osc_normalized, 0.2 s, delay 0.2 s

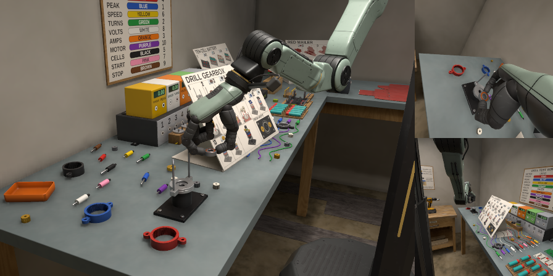R 288 682 132, -1 -1 -100, 70 71 -1, 11, tips 22 35 129, 23 76 130, 8 54 78, -14 51 70. Base. Camera -103 1333 443, 49 -80 -34, -85 -53 1

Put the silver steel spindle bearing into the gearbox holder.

[0.107, 0.060, -0.144, 0.000, 0.000, 0.000, 0.87, 0.000, 0.000, 0.000, 0.000, 0.000, 0.000, 0.000, 0.000, 0.000, 0.000, 0.000, 0.000, 0.000, 0.000, 0.000]
